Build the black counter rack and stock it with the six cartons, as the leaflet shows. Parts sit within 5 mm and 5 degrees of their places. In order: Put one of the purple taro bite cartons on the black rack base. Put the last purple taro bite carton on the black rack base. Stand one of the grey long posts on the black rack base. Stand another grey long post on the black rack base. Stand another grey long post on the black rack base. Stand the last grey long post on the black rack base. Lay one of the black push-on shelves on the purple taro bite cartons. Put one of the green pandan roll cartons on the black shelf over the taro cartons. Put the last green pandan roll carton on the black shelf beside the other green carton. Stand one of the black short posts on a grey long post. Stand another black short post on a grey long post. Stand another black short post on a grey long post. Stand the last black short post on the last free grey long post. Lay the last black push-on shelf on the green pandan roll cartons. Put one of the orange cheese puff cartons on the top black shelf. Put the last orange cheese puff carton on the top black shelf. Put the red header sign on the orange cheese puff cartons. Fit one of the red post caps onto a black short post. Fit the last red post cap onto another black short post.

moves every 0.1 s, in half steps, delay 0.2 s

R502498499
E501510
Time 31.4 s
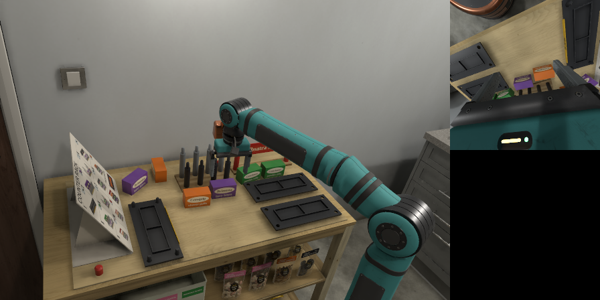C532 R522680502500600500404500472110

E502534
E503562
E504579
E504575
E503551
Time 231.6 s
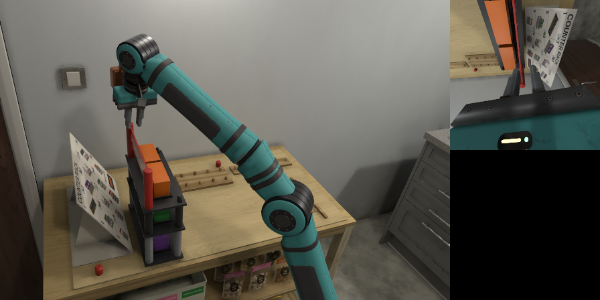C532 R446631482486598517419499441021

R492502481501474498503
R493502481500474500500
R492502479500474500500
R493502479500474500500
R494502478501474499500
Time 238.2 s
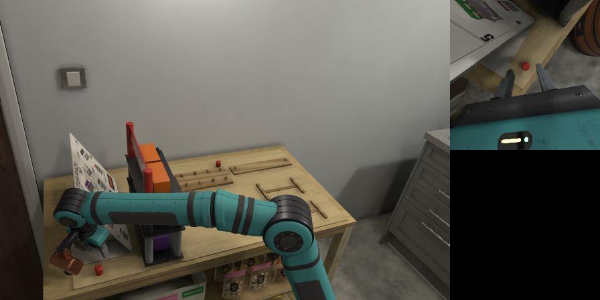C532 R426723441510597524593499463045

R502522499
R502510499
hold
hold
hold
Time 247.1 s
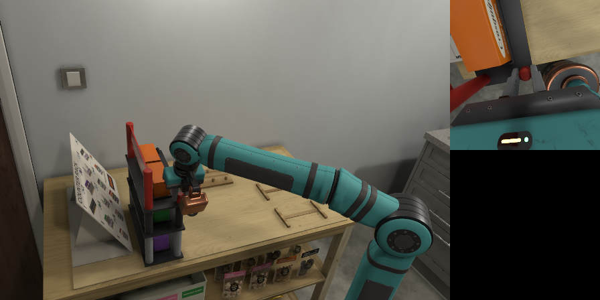C532 R484679464490597524592500540025

R503408499
R504392506500502500500
R511414535498504499500
R520454570496508498500
R526504598496510498500
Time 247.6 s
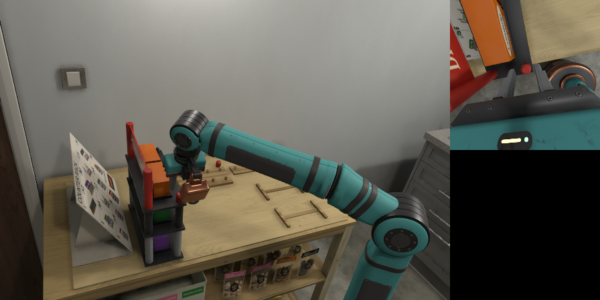C532 R484666464490597524592500540039

R528536609496512498500
R529554612496512499500
R530560614494514500500
R530562612494514500500
R532562614494512500503
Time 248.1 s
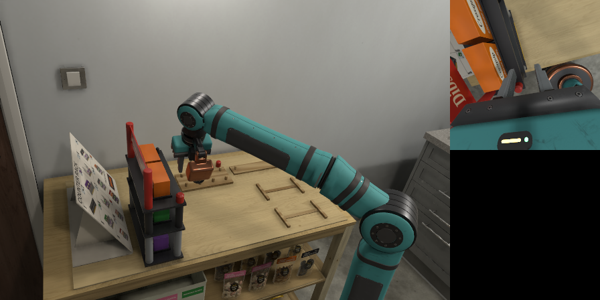C532 R488666483492597521594500533039

R530560614496512499500
R529562615496512499500
R530562612496512499500
R530562613494512499500
R530560612494512499500
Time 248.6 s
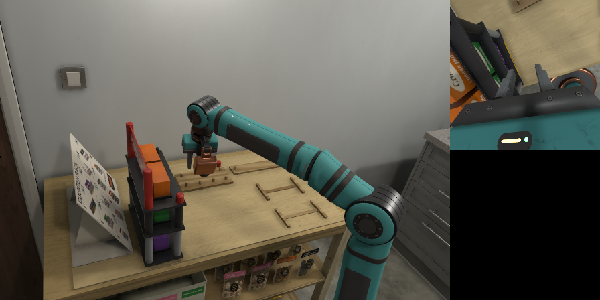C532 R495681511495599516597502523042

R529560613494512499500
R529562614496514499500
R529562613496512499500
R529562612496512499500
R529560613494512499500
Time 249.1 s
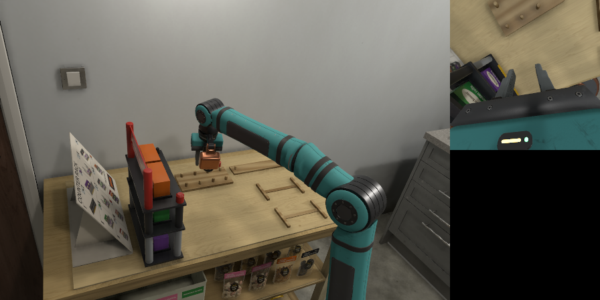C532 R500694533496599512599502515042

R529560614494514499500
R529562613494512497503
R528560612496512500500
R528560612496512500500
R529560611496512500500
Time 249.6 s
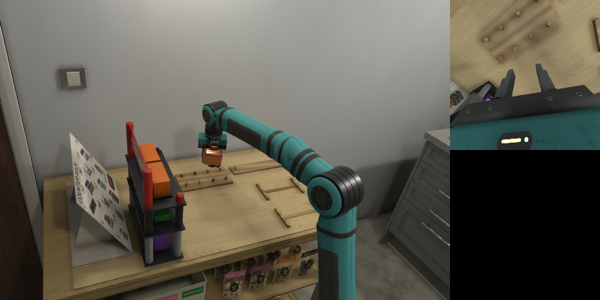C532 R507709560498600507600501505045

R530562613494512498500
R528562612494512498500
R528562612496512498500
R525556603496512500500
R525550593496510500500
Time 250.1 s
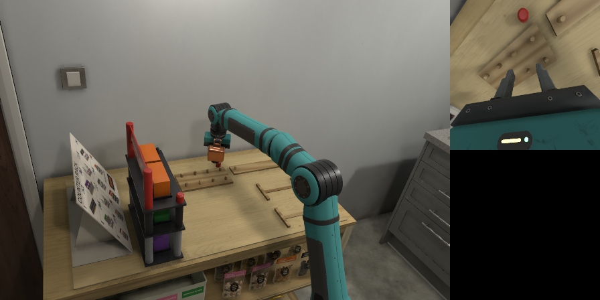C532 R512723585500600503600500496045

R519538573498508500500
R515528553498506500500
R509516531
R508508519500502500500
R505502510
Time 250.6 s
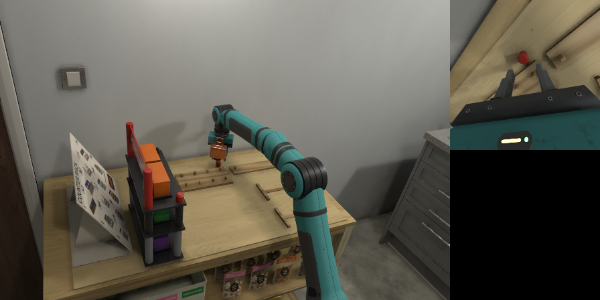C532 R516733602500600500599500489045

hold
hold
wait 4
R500498500
hold
hold
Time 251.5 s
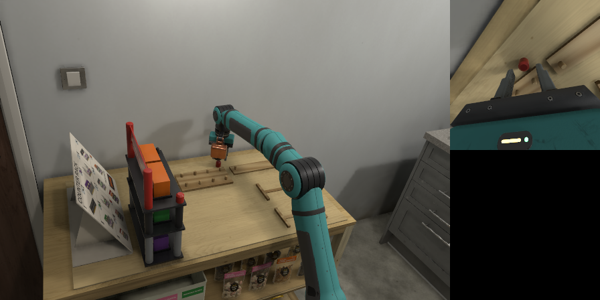C532 R517734604500600500599500489045

R502496498
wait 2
R502500498
R502504500
R502508500
R502510500
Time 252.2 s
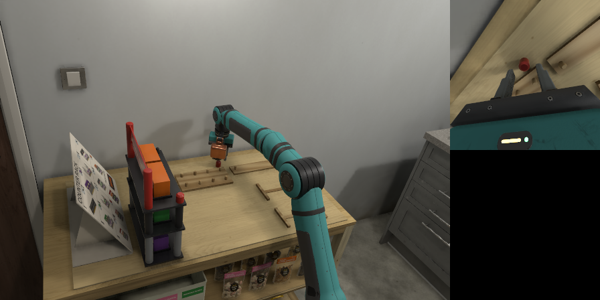C532 R516734604500600500599500489045

R502512498
R500512498
R500512498
R502512500
R502512500
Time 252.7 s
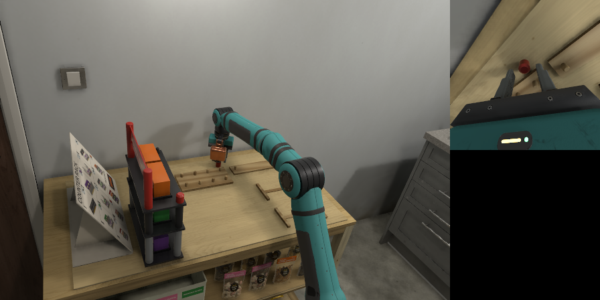C532 R516737604500600500599500489045

R502510498
R502510498
R502510498
R502510500
R502512500
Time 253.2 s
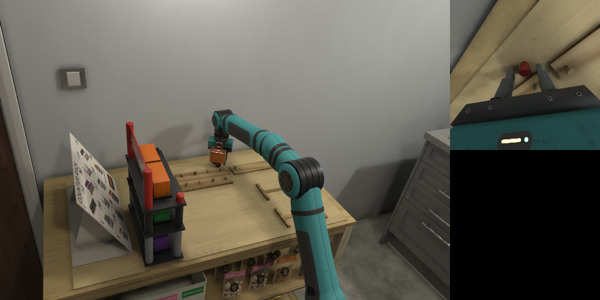C532 R516740604500600500599500489045

R502510500
hold
hold
hold
R502496498500500500473
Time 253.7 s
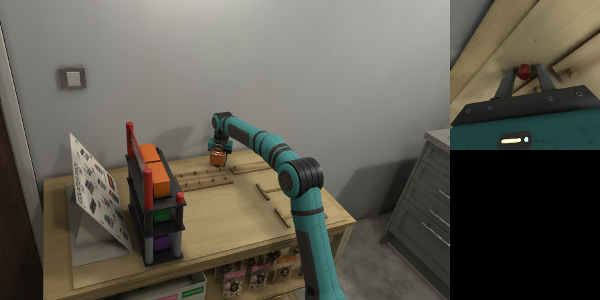C532 R516743605500600500599500489045

hold
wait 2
R502496498
R497480490500498500493
R488456479500496500504
R473430461500490500500
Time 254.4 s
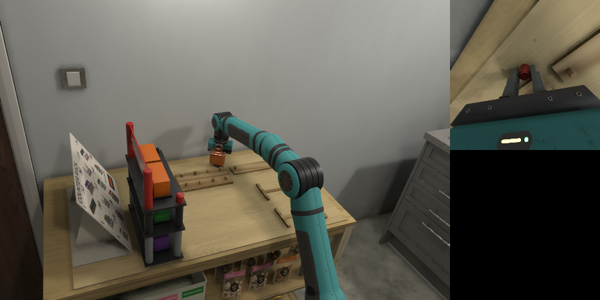C532 R516743604500600500599500489024

R460412444500484500500
R450404432500480500500
R445400427500478500500
R446400426500480500500
R446398424500478500500
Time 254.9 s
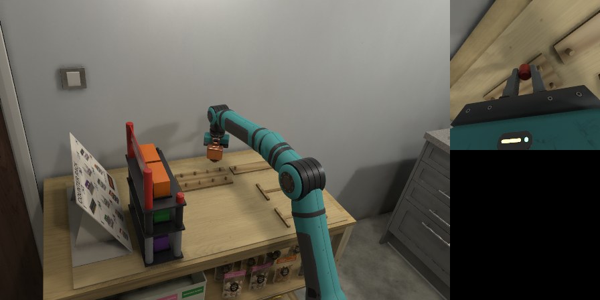C532 R508727594500600500600500499024

R445398424500478502500
R445400422498478502500
R444402422498478500500
R442404420500478500500
R439410415500476500500
